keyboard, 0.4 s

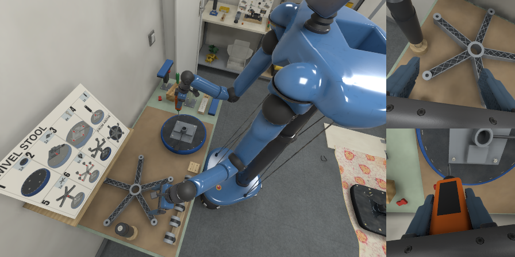R -32 869 800, -20 98 2, -6 1 -100, 46. L -120 869 195, -64 77 0, 1 0 100, 94. Base. Camera 1129, 6 82 57, 100 -7 0

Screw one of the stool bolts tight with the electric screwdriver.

R> d2 f13 s11 q6 x10
